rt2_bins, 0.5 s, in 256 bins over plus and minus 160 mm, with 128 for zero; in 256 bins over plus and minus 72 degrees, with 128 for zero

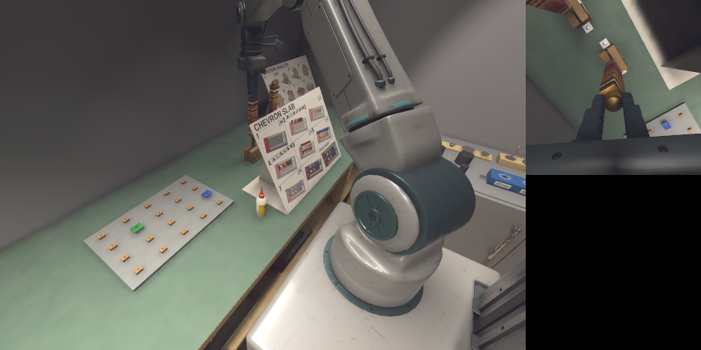R 597 -335 277, 0 0 -100, -88 47 0, 20. Base. Camera 82 300 562, 46 -63 -62, -80 -60 1

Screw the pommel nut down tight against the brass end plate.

0 128 128 128 129 128 68 231 128 128 128
